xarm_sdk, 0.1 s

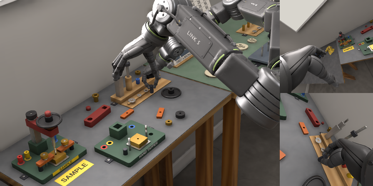R 591 -350 61, 0 -1 -100, 99 12 0, 8, tips 13 29 104, 20 50 105, 6 50 105, -8 34 50, -18 33 45. L 441 310 472, 0 0 -100, -100 0 0, 81, tips 13 10 103, 18 -89 104, 3 -90 105, -11 -90 102, -24 -88 86. Base. Camera 135 1287 1010, 26 -83 -50, -96 -26 -7
right.set_servo_cartesian([590.7, -350.0, 61.1, -179.9, 0.5, 96.6])
right.set_gripper_position(89)
right.move_thumb(12.8, 29.2, 104.4)
right.move_index(19.7, 50.5, 104.9)
right.move_middle(5.6, 50.0, 105.3)
right.move_ring(-7.9, 33.5, 50.0)
right.move_little(-17.8, 33.3, 45.2)
left.set_servo_cartesian([440.6, 309.7, 472.0, 179.8, 0.1, -89.9])
left.set_gripper_position(850)
left.move_thumb(12.6, 10.4, 103.3)
left.move_index(17.7, -89.0, 104.3)
left.move_middle(3.3, -89.5, 105.2)
left.move_ring(-10.5, -90.1, 102.1)
left.move_little(-23.7, -87.9, 85.7)
base.move(0.0, 0.0, 0.0)

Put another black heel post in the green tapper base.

right.set_servo_cartesian([574.9, -278.9, 66.9, -180.1, 0.2, 96.5])
right.set_gripper_position(0)
right.move_thumb(13.9, 43.5, 99.3)
right.move_index(18.7, 43.9, 102.9)
right.move_middle(5.2, 42.1, 101.5)
right.move_ring(-8.0, 34.1, 48.5)
right.move_little(-17.6, 33.8, 43.7)
left.set_servo_cartesian([440.7, 309.7, 472.0, 179.8, 0.0, -89.9])
base.move(0.2, 0.0, 0.0)
